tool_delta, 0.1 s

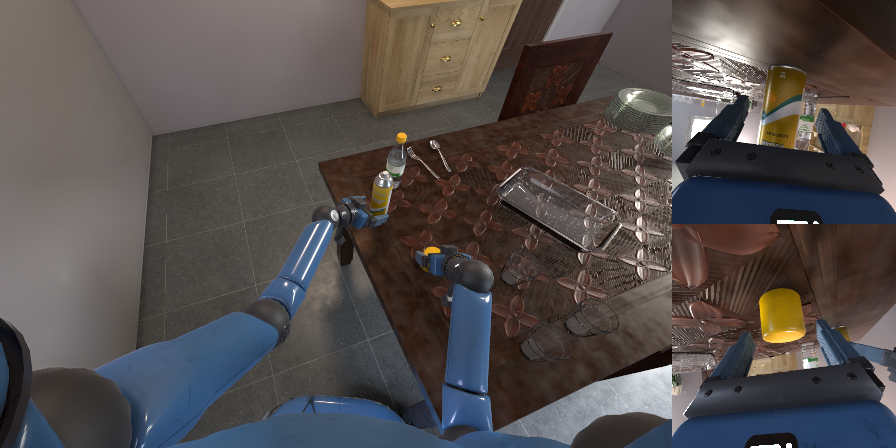R 290 713 430, -2 73 68, -100 0 -3, 87. L 120 707 604, 66 49 57, -65 0 76, 94. Camera 772, 0 79 61, 100 0 0

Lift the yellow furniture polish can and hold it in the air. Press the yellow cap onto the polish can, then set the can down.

R503501525500500500501 L501500532500500500493
